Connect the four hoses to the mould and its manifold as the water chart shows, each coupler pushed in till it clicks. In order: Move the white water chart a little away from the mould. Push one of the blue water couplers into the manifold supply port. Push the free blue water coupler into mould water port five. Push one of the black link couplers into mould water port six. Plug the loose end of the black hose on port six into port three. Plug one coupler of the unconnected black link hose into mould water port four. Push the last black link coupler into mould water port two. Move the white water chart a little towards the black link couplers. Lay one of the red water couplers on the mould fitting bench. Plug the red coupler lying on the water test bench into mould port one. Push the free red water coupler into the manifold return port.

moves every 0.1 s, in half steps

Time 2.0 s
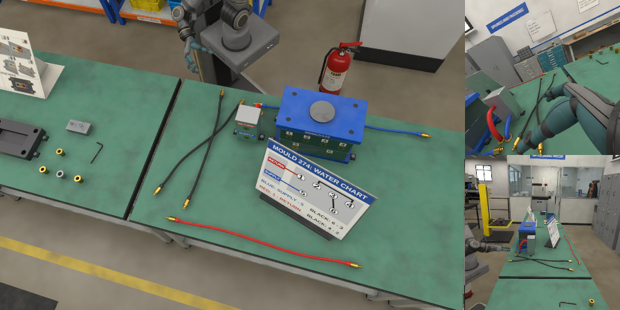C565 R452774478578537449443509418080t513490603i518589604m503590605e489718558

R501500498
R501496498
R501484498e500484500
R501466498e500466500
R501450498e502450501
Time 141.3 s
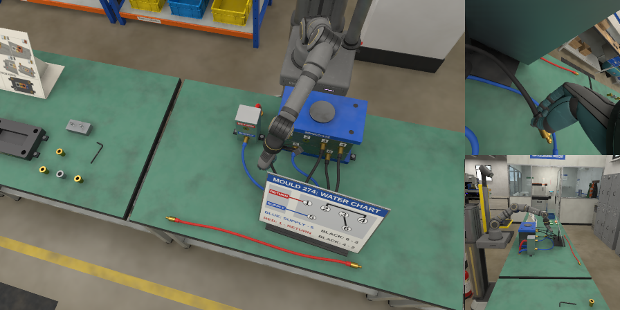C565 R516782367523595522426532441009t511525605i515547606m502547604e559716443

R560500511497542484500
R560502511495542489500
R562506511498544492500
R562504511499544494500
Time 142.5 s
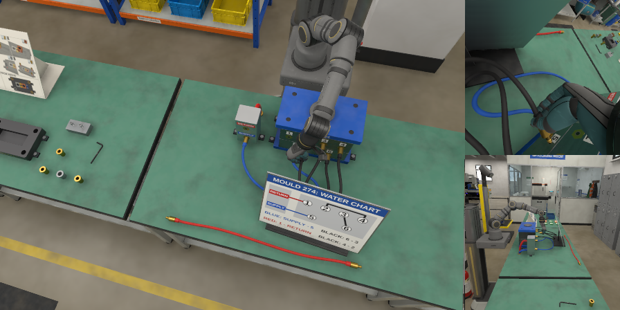C565 R543783371538592501408538493009t511525605i515547606m502547604e575713447

hold
R504500518497498513500
R509500533493496526500
R513498540493496526500
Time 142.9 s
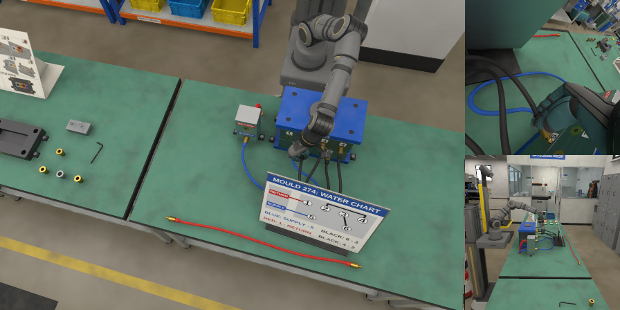C565 R544784374531595499405530491009t511525605i515547606m502547604e578712450

R510498537
R506500529
R503500524
R504498518
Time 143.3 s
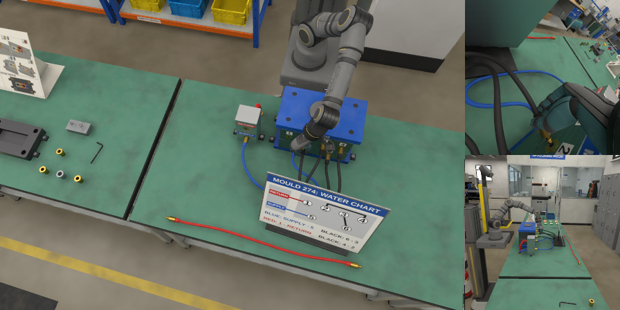C565 R545784379526596498404526490009t511525605i515547606m502547604e582708455

R503498516
hold
hold
hold
hold
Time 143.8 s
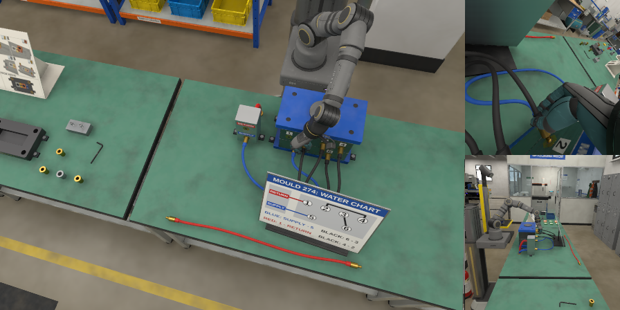C565 R545784380526597498404526490009t512526605i515548606m502546604e582707457

R502500508t505535483i501476488m502490495
R503500514t505536482i501475487m502489495e510496508
R504502520
R504502520t504536481
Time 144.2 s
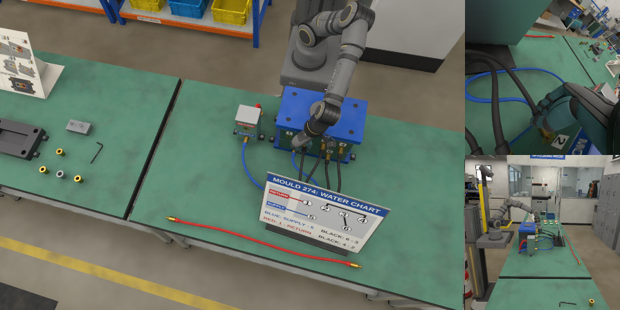C565 R546784381526596498404526490008t514526605i518548606m505547605e583706458

R502502520
R503500522
R503500522
R505500523
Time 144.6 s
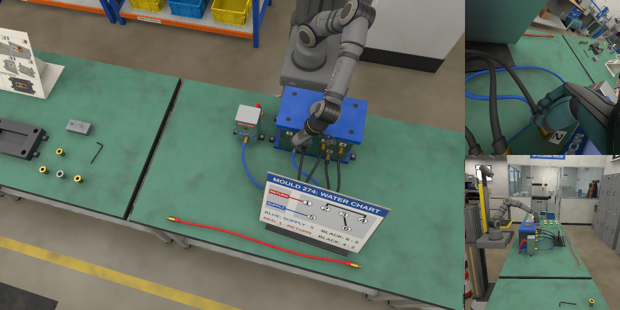C565 R546784383526597498404526490008t515527605i518549607m505547605e584705459

R504500520
R504500518
hold
hold
R499500504
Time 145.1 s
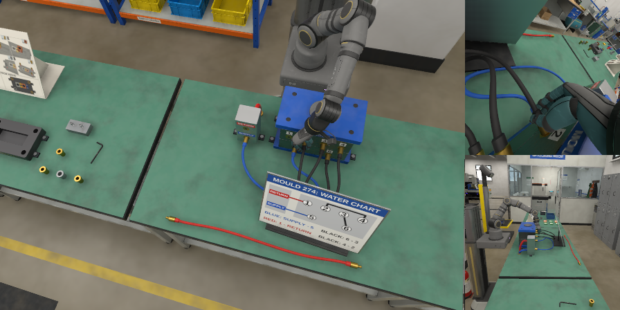C565 R546784384526597498404526490008t516528604i519550607m505548605e584704460

R496500493
R496500491
hold
hold
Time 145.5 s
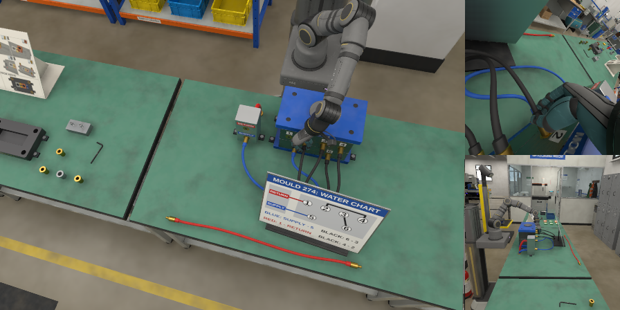C565 R546784383526597499404526490008t514528604i518549607m505548605e584706459

hold
R498500498500500500500
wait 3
Rt503535483
Rt502529487i498478490m499490495
Rt500513496i499492496m499499498
Rt499498500i500505499m499507500
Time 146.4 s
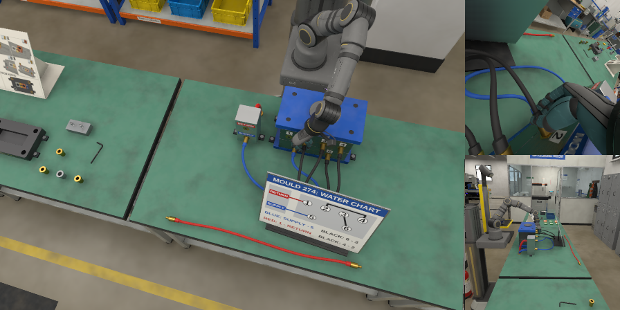C565 R546784383526597499404526490009t514527605i518549606m503548605e584706458

Rt499496500i500508499m500509500
Rt499495500i500507499m500508501
Rt499496499i500505499m500504500
Rt499498500i500501500m500501500
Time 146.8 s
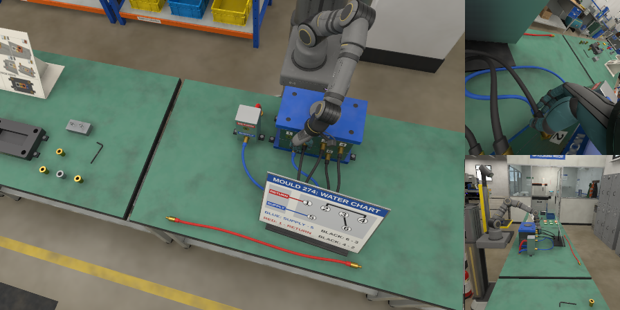C565 R546784383526597499404526490022t513522605i518557605m503557605e584706458

hold
Rt500501500
Rt500501500i500499500
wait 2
R489472498t500495500i500504500m500504500
R483446498498498500500t500494500i500506500m500506500
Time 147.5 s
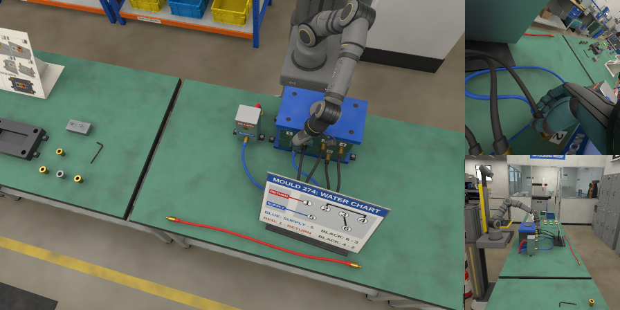C565 R546783383526597499404526490023t513522605i518557605m503557605e584706458

R479426496497494503500
R480426494495488507500t500497500
R491434486494478511500
R500442473491468516500
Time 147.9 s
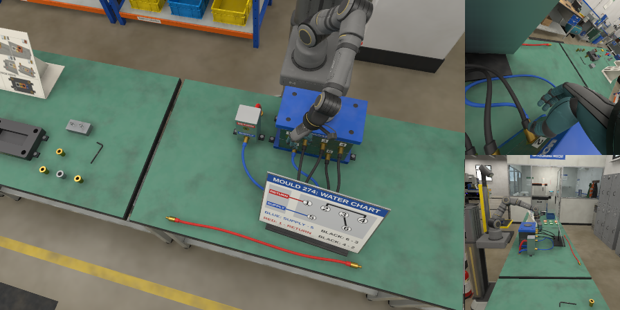C565 R543772382523597498404522484033t512517605i518562605m503563605e581702462

R510452461488462519500
R514460454486460519500
R519464449484460520500
R519466447482460520500
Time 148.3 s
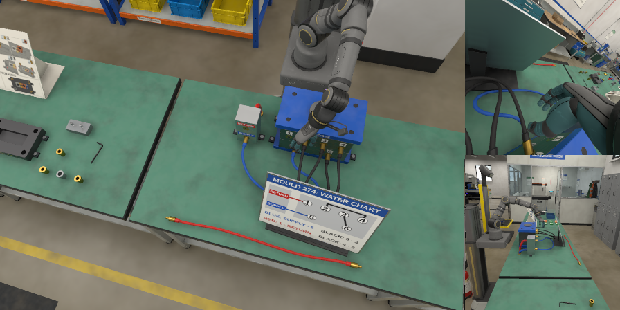C565 R545764375513599495408510462033t512516605i518562605m503563605e582701464

R519468449482460520500
R516468450482460520500
R514464450482460520500
R512460450482460520500
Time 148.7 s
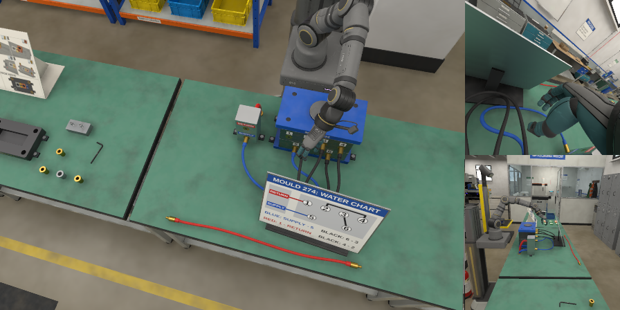C565 R548759366503599487419495442033t512516605i518562605m503563605e582701465

R509454449482460520500
R510448444480460521500
R513442436480462521500
R515438429482462522500
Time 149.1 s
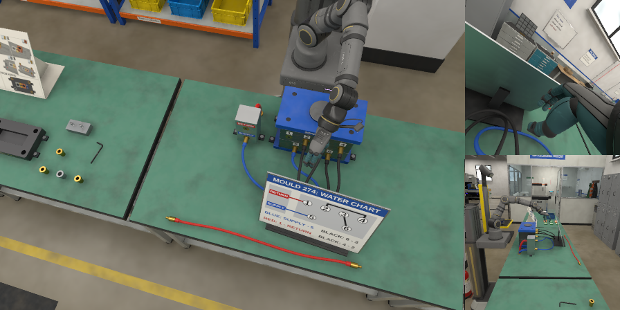C565 R549751356496597477436479426033t512516605i518562605m503563605e580700465

R519434420482462522500
R522430415483460524500
R523428411483460524500
R522430413485464524500
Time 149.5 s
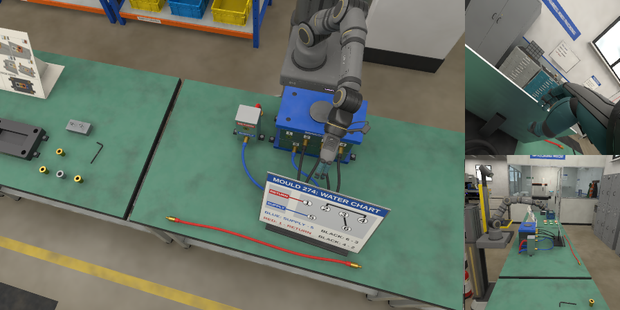C565 R553740343489593466457465417033t512516605i518562605m503563605e577703459

R515450435489474517500
R506472464
hold
hold
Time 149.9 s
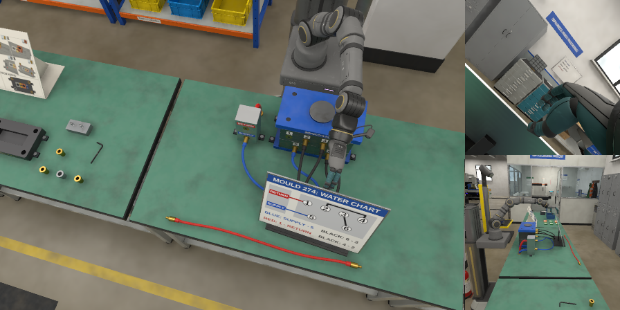C565 R555733334486591461470459414033t512516605i518562605m503563605e575706454

hold
hold
R496526493
R495552487498500500500
R492568481
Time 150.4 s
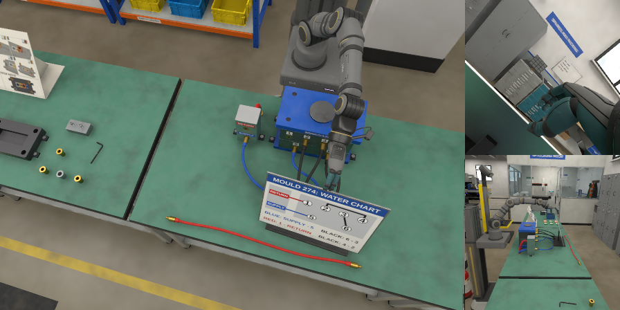C565 R555737333486591460470458414033t512516605i518562605m503563605e575707453

R492568481
R490564482
R490560482
R493542487
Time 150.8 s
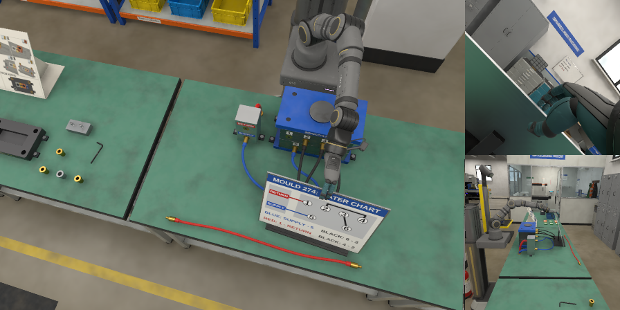C565 R554747330486591460470458415033t512516605i518562605m503563605e576711450

hold
hold
Rt500504500i500497500m500497500
Rt500506500i500495500m500495500
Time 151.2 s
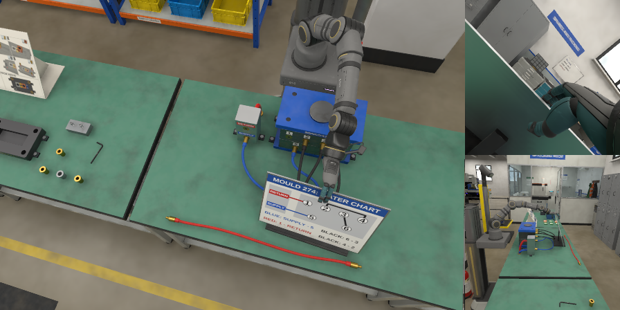C565 R553750329486591460470458415032t512517605i518562605m503562605e576712449

Rt500506500i500495500m500495500
Rt500505500i500495500m500495500
Rt500505500i500495500m500495500
Rt500504500i500495500m500495500
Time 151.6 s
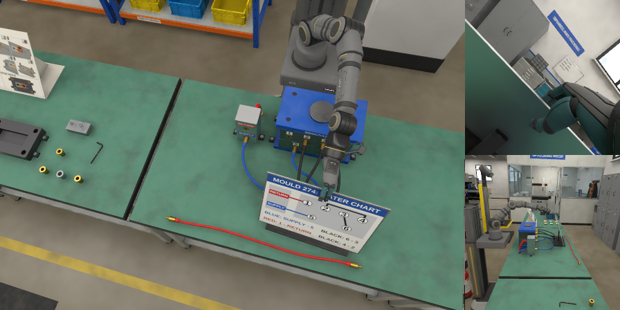C565 R553750329486591460470458415019t513524605i518555605m503556605e576712449

Rt500505500i500495500m500495500
Rt500505500i500495500m500495500
Rt500505500i500495500m500495500
R498500500t500505500i500494500m500495500
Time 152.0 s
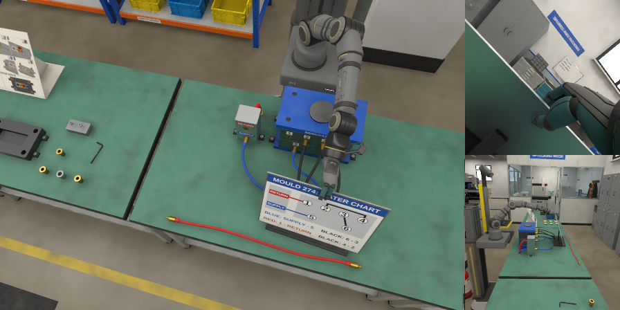C565 R554750329486591460470458415007t513529605i518549606m503549605e576712449

Rt500505500i500494500m500495500
Rt500505500i500495500m500494500
Rt500507498i499494498m500497499
Rt502520491i498486493m501493496
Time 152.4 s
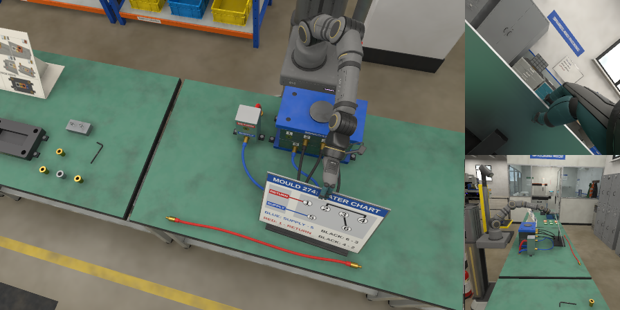C565 R553750329486590460470457415001t513532605i518546607m503546607e576712449

Rt504532481i498478487m501489492
Rt505534478i499476485m501488492
Rt505534479i499475486m501487493
Rt505533480
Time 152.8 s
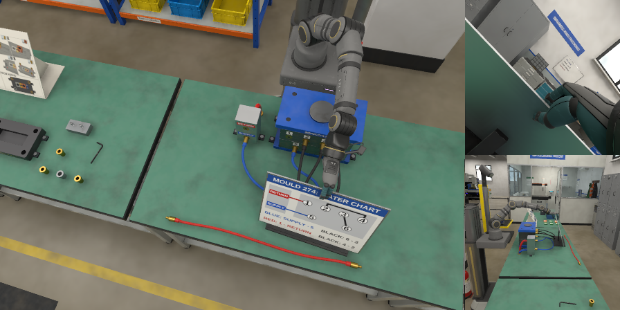C565 R553751329486591460470458415000t513534604i518545605m504546605e576712449

hold
hold
R490494508500498500500
R479488517500496500500
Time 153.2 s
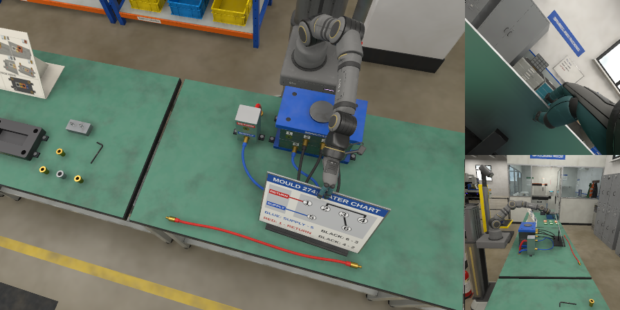C565 R553750329486591460470458414000t513534604i518545605m501545605e576712449

R472488533500494500500
R471488547500494500500
R479492554500494500500
R487494554500494500500
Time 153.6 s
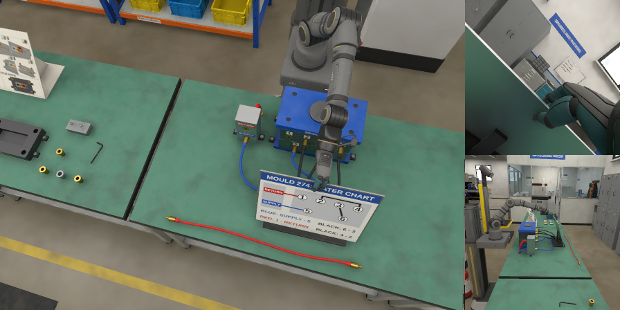C565 R550750336488591460474458413000t512534604i518544605m501546605e573706454

R494496546
R496500538
R497500525i497477487m504486492
hold
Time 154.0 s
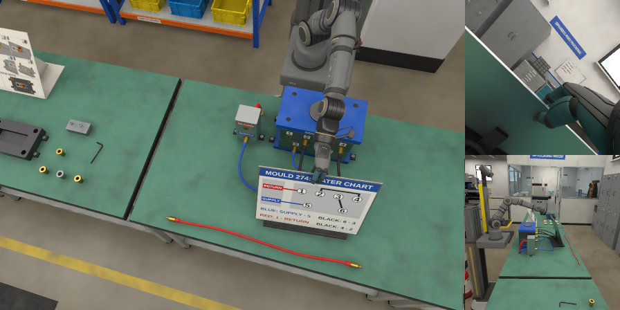C565 R550750341488590459475457413000t512534604i518544605m501546606e572702459

hold
hold
hold
R498494509502506500500
R499488513502512500500
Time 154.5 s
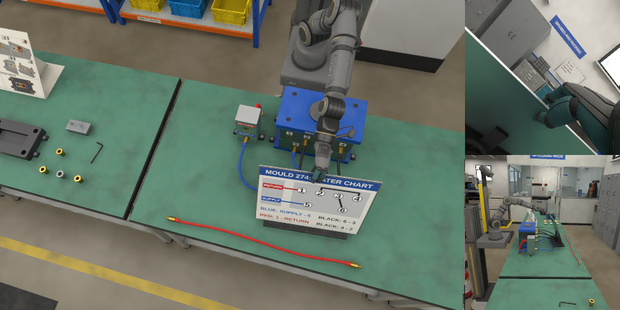C565 R550750342488591460474458413000t512534604i518544605m501546606e573702460

R500488518502520500500m504485491
R500488520500522498500
R501492516498520500500
R502498510498514500500
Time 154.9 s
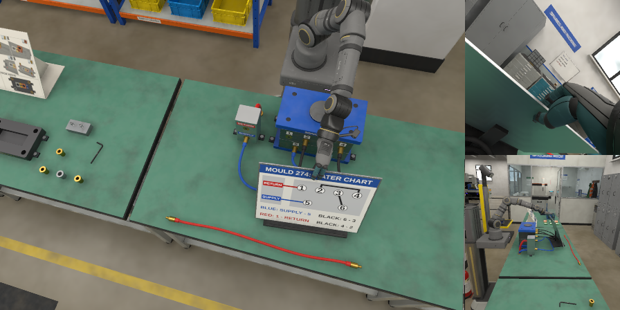C565 R550750344484591461465458416000t511533604i518543605m502546606e580703461

hold
hold
R498498502
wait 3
R499494504500502500500
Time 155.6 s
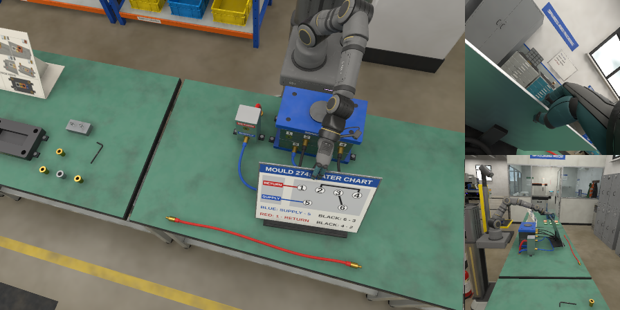C565 R550750344483591461463458417000t511533604i518543605m502547606e582704460

R499488504
R498484502500504500500
R498480502
Rt508535479i498480488m502484490
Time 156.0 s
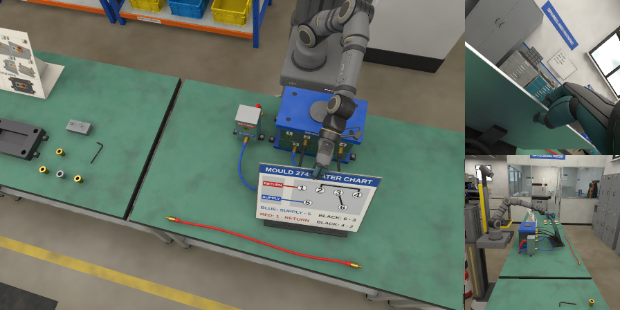C565 R550750344482591462462458418000t511533604i518542605m503547606e582704460

hold
R499484504
hold
hold
